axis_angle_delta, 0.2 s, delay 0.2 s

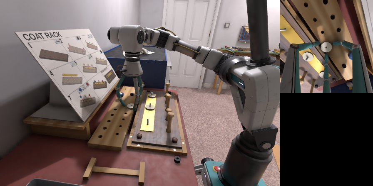R 590 33 31, 0 1 -100, 49 -87 0, 55, tips 0 -34 199, 29 17 199, -29 17 200. Base. Camera 485 605 362, 11 -90 -42, -99 -13 3

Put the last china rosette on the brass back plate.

position: -0.1 0.1 -0.3; gripper: 5.1; thumb: 0.0 0.2 0.0; index: -0.2 -0.1 0.0; middle: 0.3 -0.2 -0.1
